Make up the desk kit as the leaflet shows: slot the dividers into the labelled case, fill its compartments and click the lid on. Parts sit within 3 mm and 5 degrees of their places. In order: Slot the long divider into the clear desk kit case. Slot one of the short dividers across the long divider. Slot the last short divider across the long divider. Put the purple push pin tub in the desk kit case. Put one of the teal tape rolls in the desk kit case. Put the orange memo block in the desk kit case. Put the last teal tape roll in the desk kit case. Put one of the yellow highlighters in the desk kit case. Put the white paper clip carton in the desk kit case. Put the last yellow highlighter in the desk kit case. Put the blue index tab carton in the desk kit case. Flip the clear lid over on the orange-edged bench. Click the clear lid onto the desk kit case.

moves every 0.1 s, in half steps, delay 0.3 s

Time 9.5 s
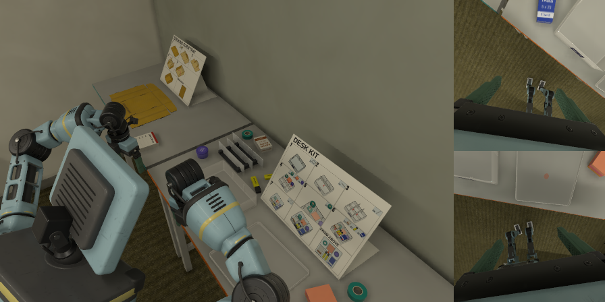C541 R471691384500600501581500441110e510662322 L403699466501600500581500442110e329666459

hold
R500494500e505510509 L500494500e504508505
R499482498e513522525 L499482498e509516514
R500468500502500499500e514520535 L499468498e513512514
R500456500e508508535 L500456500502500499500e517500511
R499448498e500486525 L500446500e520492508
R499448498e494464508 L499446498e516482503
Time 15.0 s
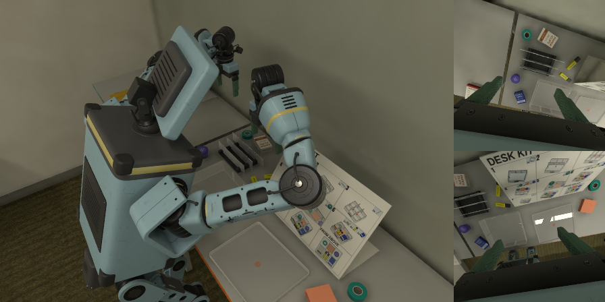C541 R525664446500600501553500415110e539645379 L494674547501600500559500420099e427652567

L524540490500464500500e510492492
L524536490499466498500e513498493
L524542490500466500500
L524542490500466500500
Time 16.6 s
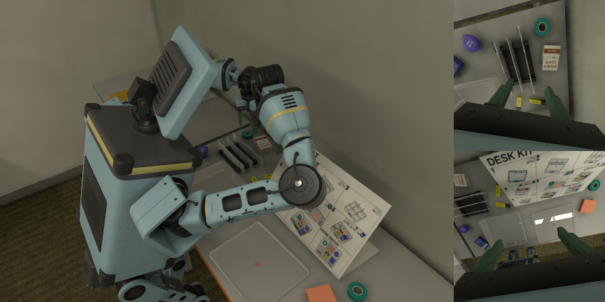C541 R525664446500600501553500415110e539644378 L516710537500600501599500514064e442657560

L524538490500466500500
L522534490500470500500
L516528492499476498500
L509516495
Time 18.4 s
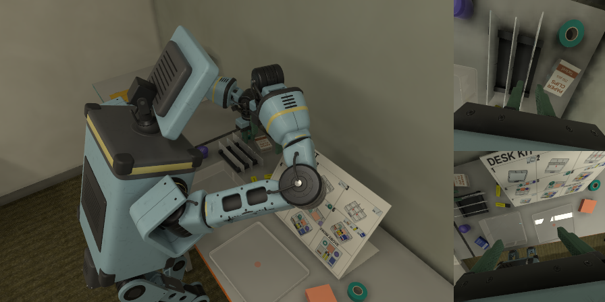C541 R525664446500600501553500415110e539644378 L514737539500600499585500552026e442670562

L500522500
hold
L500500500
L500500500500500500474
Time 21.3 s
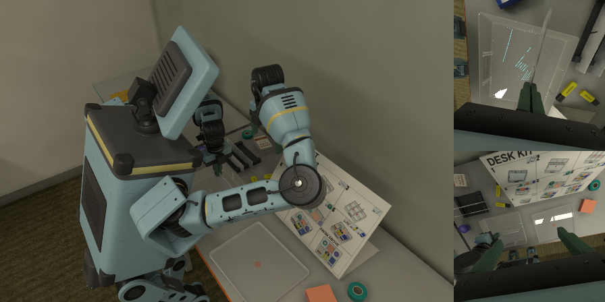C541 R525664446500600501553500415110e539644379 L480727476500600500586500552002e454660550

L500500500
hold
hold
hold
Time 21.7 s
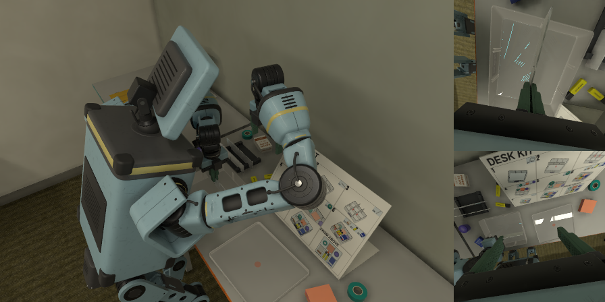C541 R525664446500600501553500415110e539644378 L478728472500600500586500552002e458659545

hold
L501508504
L502516506
L502518506
L502518506500498500500
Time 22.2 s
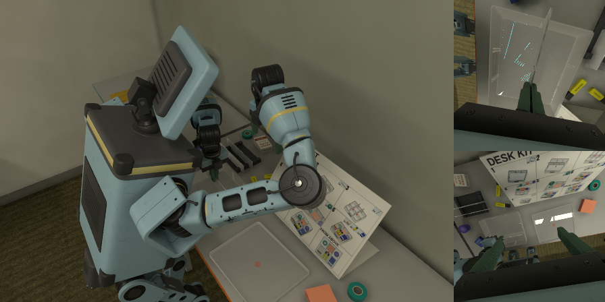C541 R525664446500600501553500415110e539644378 L478728472500600500586500552002e458659545

L501518504
L501518502
L501520502
L500520500
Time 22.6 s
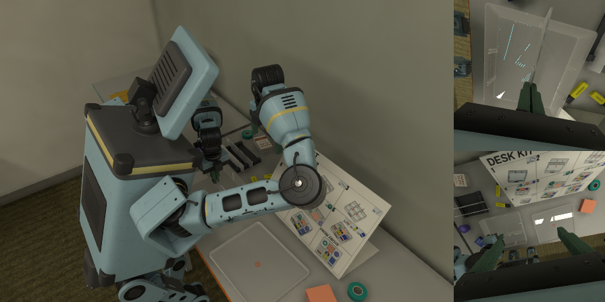C541 R525664446500600501553500415110e539644378 L479732473500600500585500552002e458662546

L500520500
L500522500
L500528500
L500534500
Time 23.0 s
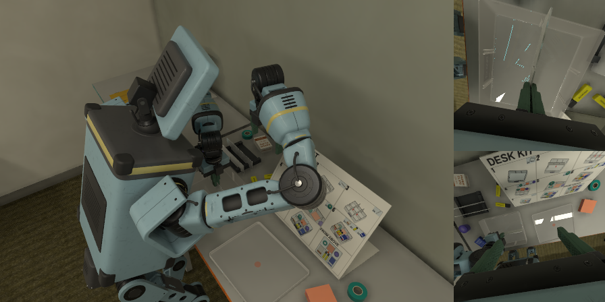C541 R525664446500600501553500415110e539644378 L479736473500600500585500552002e458665546

L498534501
L498530501
L500524500
L500518500
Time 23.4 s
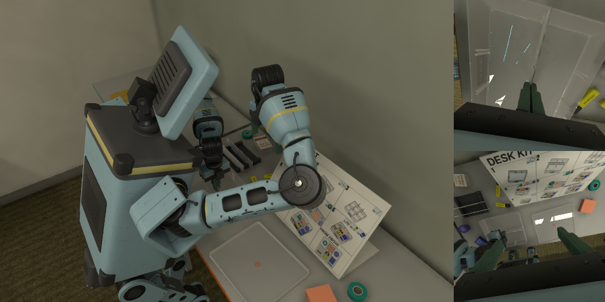C541 R525664446500600501553500415110e539644378 L479743473500600500585500553002e459669546

hold
hold
hold
L500506500501500502513
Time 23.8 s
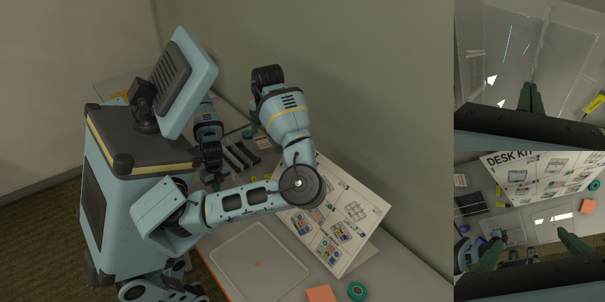C541 R525664446501600501553500415110e539644378 L479747473500600500585500552002e460672545

hold
hold
hold
hold
hold
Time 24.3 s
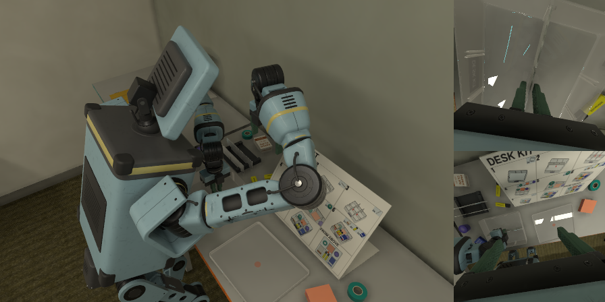C541 R525664446500600501553500415110e539644378 L479748473499600500585501553015e460673545

L500470500
L503440501500500500540e494456506
L509424514500500500540
L519424529500500500540
L537444551500500500533
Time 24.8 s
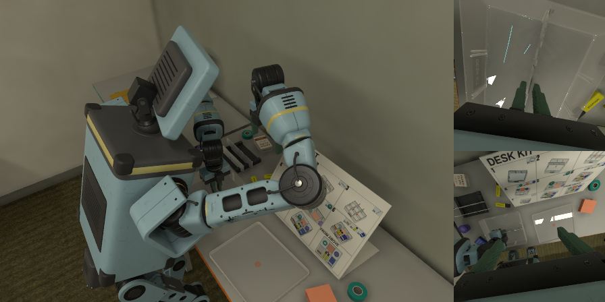C541 R525664446500600501553500415110e539644378 L479743473500600500585500552015e460671545

L550472571500500500500
L557486580
L558490581
L556490582e471496525
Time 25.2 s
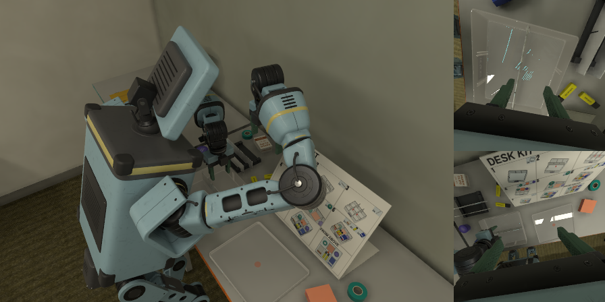C541 R525664446500600501553500415110e539644379 L485730482500600500585500552064e454662550

L556490582
L558490581
L557492580
L555490578501500497500
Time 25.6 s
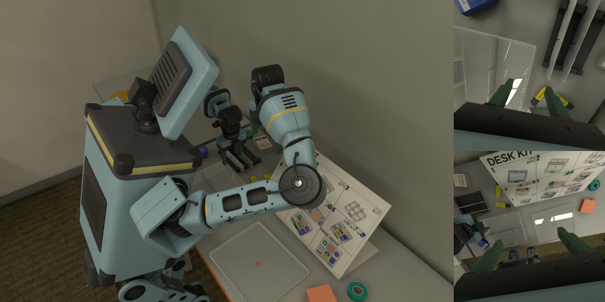C541 R525664446500600501553500415110e539644379 L497727500500600500585500552064e447662557

L550490571
L541494556
L528496539
L514498521
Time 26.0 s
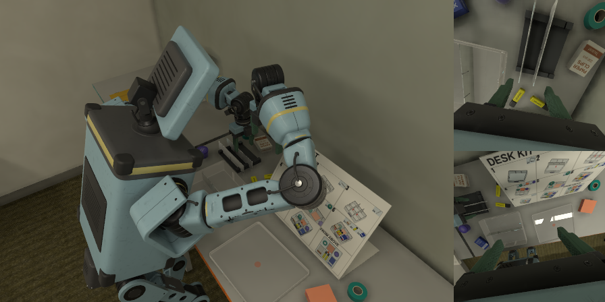C541 R525664446500600501553500415110e539644378 L509725518500600500585500552064e445663559

hold
hold
hold
hold
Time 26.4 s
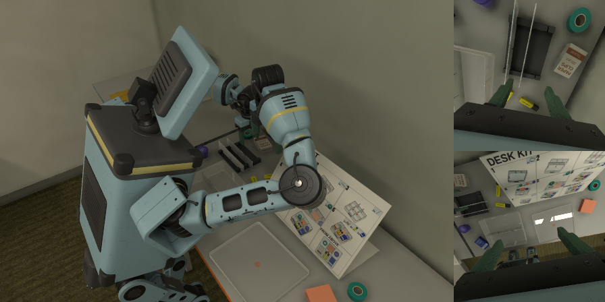C541 R525664446500600501553500415110e539644378 L515724525500600500585500552064e445663559

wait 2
L489522500500498500462
L477546500e484516514
L471562502e481524517
L472562504e484526514
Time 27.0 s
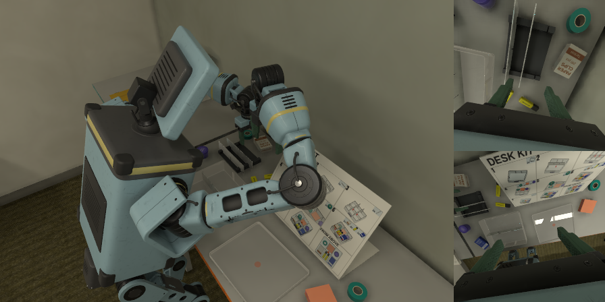C541 R525664446500600501553500415110e539644378 L514724525501600500585499553064e445663559

L479560501e489528510
L491550499e497522503
L496544499
L500532500
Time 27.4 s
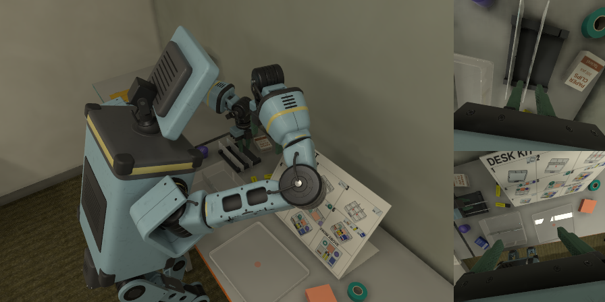C541 R525664446500600501553500415110e539644379 L508737525501600500585499553026e442668562

L500522500
hold
hold
L500500500500500500474
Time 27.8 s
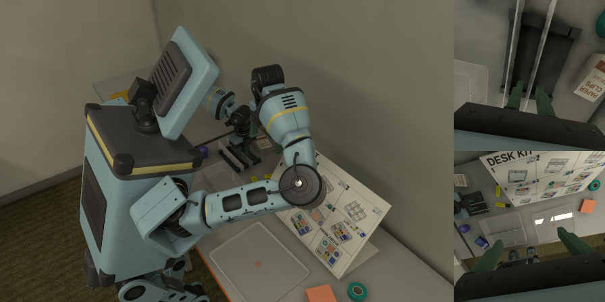C541 R525664446500600501553500415110e539644378 L508746525500600500585500553026e442673562

hold
hold
hold
hold
hold
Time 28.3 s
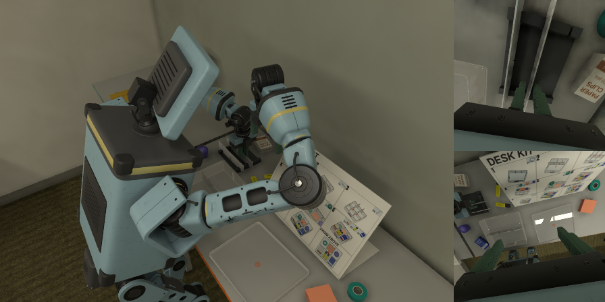C541 R525664446500600501553500415110e539644378 L508747525501600500585499553010e442674562

L500470500
L499436498
L499414498
L496412495498498501500
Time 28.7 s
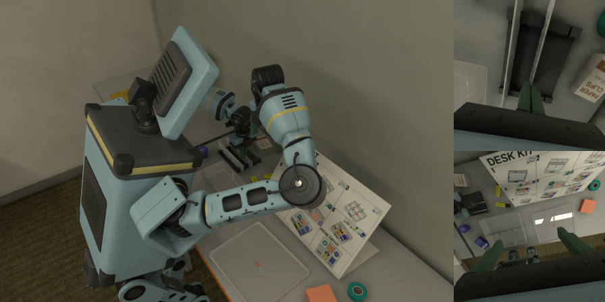C541 R525664446500600501553500415110e539644378 L508747525501600500585499553002e442674562

L492434488498490501500
L486462479500480500500
L484480478500470500500e497480499
L483490476501466502500e497482499
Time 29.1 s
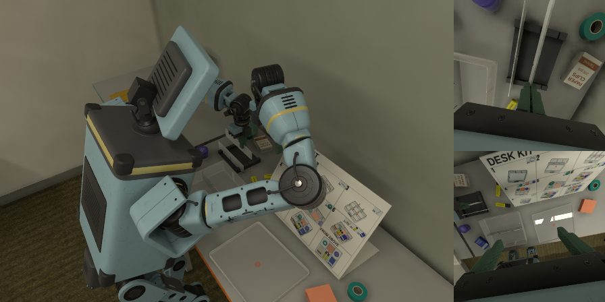C541 R525664446500600501553500415110e539644378 L507730525501600500584500554002e440666563

L483498474501464502500
L482502472500464500500
L479504471500464500500
L479502471500466500500
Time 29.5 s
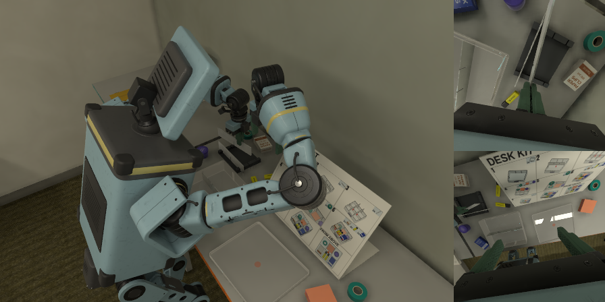C541 R525664446500600501553500415110e539645379 L504724520501600500572500570002e440661562

L479502469500466500500
L479504469500464500500
L479504469498464501500
L479502469499464503500
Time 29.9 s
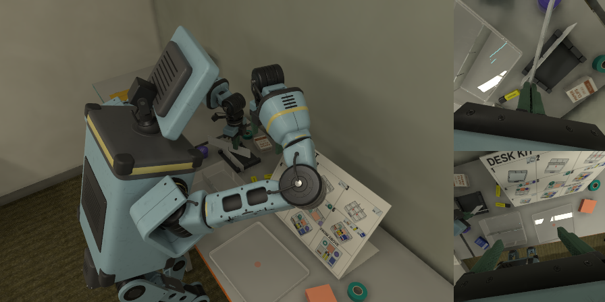C541 R525664446500600501553500415110e539644379 L500725514501600500550500587002e440660562

L479502471501464502500e509488490
L479504471500466500500
L479504469500466500500
L479504469500464500500
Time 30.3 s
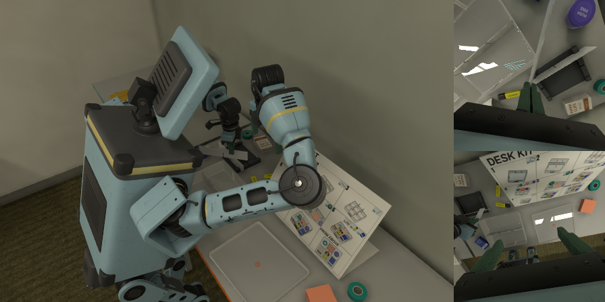C541 R525664446500600501553500415110e539644379 L495725507500600500524500597002e441660561

L481502471500464500500
L479502471500464500500
L479504471500464500500
L479504469499464503500
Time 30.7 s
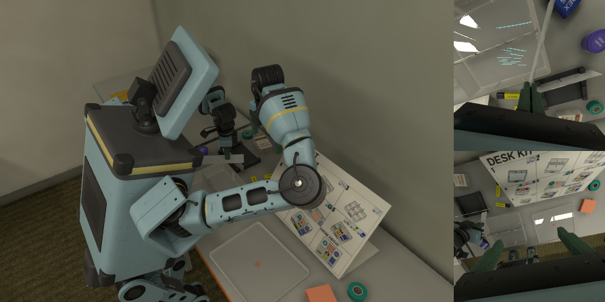C541 R525664446500600501553500415110e539644378 L490726500501600500497500600002e443658560

L479502469499466503500e512488487
L479502471500466500500
L483502474500470500500
L486502479500476500500
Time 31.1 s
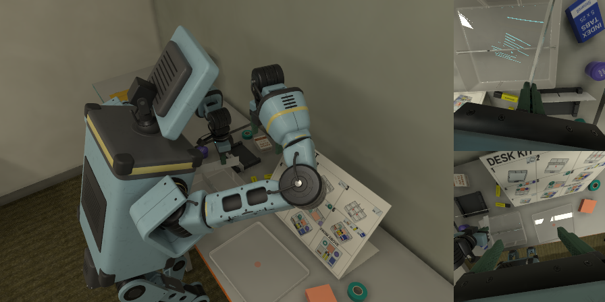C541 R525664446500600501553500415110e539644378 L486727494500600500470500595002e445657558

L492502488500486500500
hold
hold
hold
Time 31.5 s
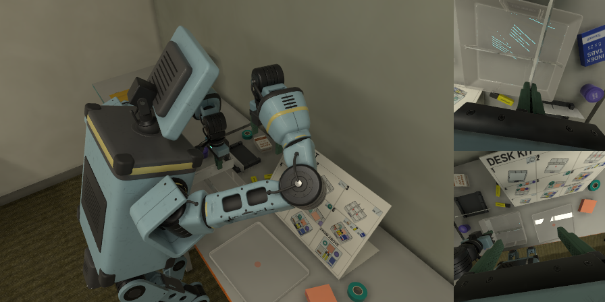C541 R525664446500600501553500415110e539644378 L482727488500600500449500586002e448655555

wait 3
L500508500500498500500
L502516499
L502518499502500499500
L503518501
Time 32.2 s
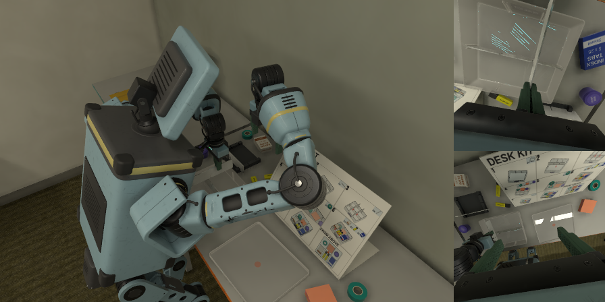C541 R525664446500600501553500415110e539644379 L481728487500600500447500585002e448655555

L500520500
L500520500
L500518500
L500518500
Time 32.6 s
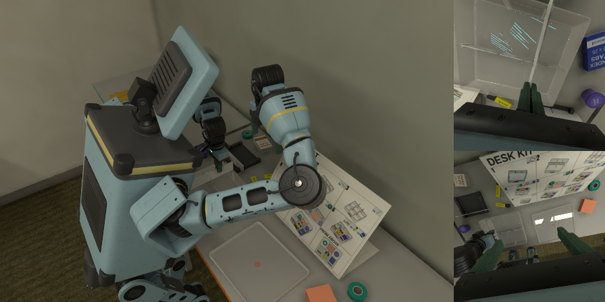C541 R525664446500600501553500415110e539644379 L482731487500600501447500585002e449657554

L500520500
L498522501
L500528500
L500534500
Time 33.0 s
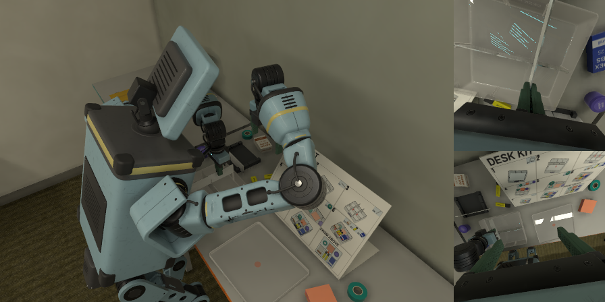C541 R525664446500600501553500415110e539644379 L482736487501600501447500585002e450660554

L500534500
L500530500
L500524500e505508496
L500516500
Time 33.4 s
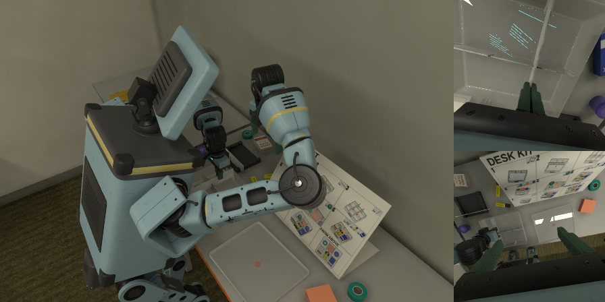C541 R525664446500600501553500415110e539644378 L482742488501600501447500585002e451664554

L500508500
hold
hold
L498504501500500500513
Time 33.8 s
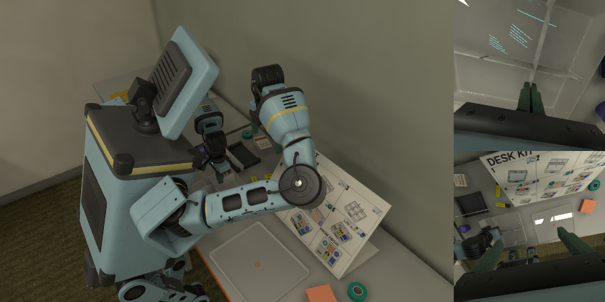C541 R525664446500600501553500415110e539644378 L482747487501600501447500585002e452666553

hold
hold
L500500500
hold
hold
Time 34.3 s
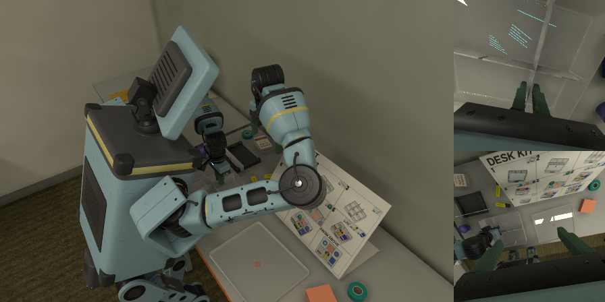C541 R525664446500600501553500415110e539644378 L482748488501600501447500585015e452667553

L500468500
L501436502500500500540
L501424510500496500540
L500432519500490500540
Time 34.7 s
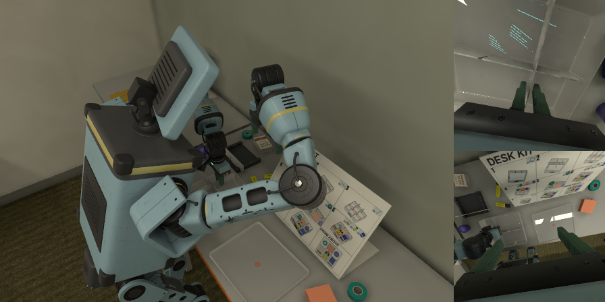C541 R525664446500600501553500415110e539644378 L482748488501600501447500585015e452667553

L500454525500480500534
L499476528500470500500e477480512
L501488534500464500500
L501492538500462500500
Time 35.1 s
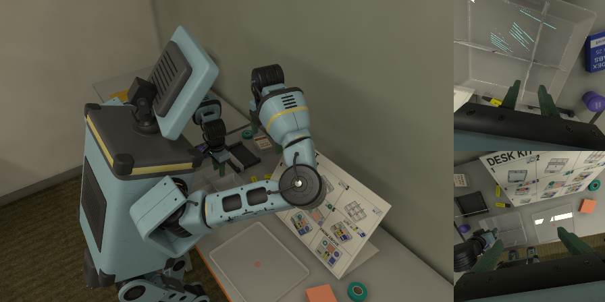C541 R525664446500600501553500415110e539644378 L482733490501600501444500583044e447659556

L499494539501462502500
L499496540501462502500
L499496540500464500500
L499496540500464500500
